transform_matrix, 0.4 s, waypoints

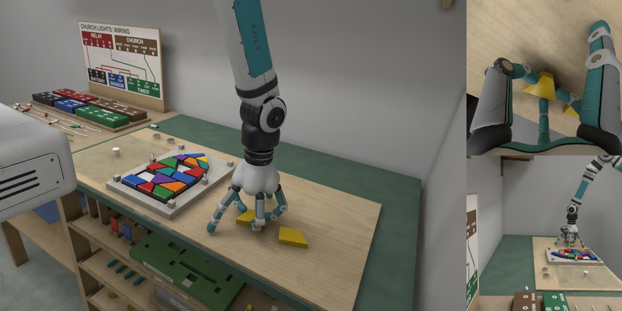R 493 -175 22, -1 0 -100, -21 -98 0, 40, tips 0 -27 133, 99 -32 140, 17 22 132, -18 23 133, -95 -31 142. Base. Camera 20 -423 438, 75 49 -44, 57 -82 5
matrix: 0.978 -0.208 -0.006 0.493 -0.208 -0.978 0.001 -0.175 -0.006 0.000 -1.000 0.022; gripper: 0.040; thumb: 0.000 -0.027 0.133; index: 0.099 -0.032 0.140; middle: 0.017 0.022 0.132; ring: -0.018 0.023 0.133; little: -0.095 -0.031 0.142
base: 0.000 0.000 0.000

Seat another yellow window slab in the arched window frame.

matrix: 0.997 0.082 -0.004 0.498 0.082 -0.997 -0.004 -0.148 -0.004 0.004 -1.000 0.071; gripper: 0.025; thumb: 0.000 -0.025 0.132; index: 0.098 -0.031 0.141; middle: 0.014 0.020 0.131; ring: -0.014 0.019 0.130; little: -0.098 -0.031 0.141
